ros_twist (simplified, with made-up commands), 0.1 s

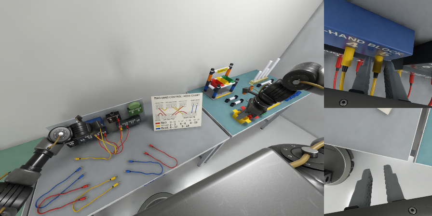R 329 -583 342, 21 12 -97, 48 -88 0, 20. L 693 221 173, 62 -16 -77, 7 -96 26, 21. Base. Head -21 46. Camera 125 -30 811, 65 -25 -72, -37 -93 0

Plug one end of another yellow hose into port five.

right_twist: {linear: {x: 0.000, y: 0.000, z: 0.000}, angular: {x: 0.00, y: 0.00, z: 0.00}}
right_gripper: {position: 0.020}
left_twist: {linear: {x: -0.007, y: 0.007, z: 0.024}, angular: {x: 0.00, y: 0.00, z: 0.00}}
left_gripper: {position: 0.026}
cmd_vel: {linear: {x: 0.000, y: 0.000}, angular: {z: 0.00}}
head: {pan: 0.00, tilt: 0.00}
